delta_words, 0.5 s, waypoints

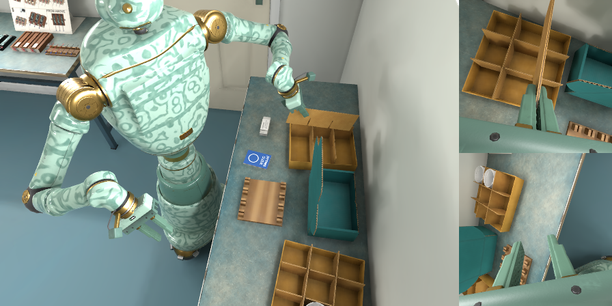R -237 824 337, 56 79 -23, -81 49 -32, 33. L 228 876 814, 52 85 -5, -5 -2 -100, 2. Base. Camera 1123, -5 81 59, 100 6 0

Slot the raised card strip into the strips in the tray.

R right 0 L right 23 down 67 near 6 tipaway 1 cw 4 tipright 10 close 2 B500500500
